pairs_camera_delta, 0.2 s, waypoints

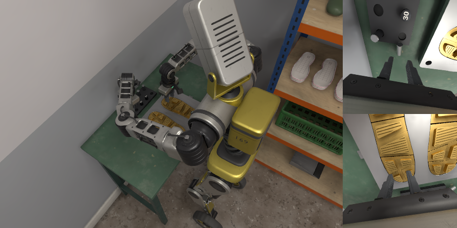R -9 -88 1384, 4 53 85, -58 70 -41, 33. L -219 -16 1369, -7 70 71, 75 50 -42, 33. Base. Camera 1169, -8 -56 -83

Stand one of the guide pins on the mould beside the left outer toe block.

R: position x=+1 y=+1 z=+0 | L: position x=+4 y=-7 z=+14 rotation rx=+0.0 ry=-4.0 rz=-5.7 | base forward=+0 left=+0 turn_left=+0.0
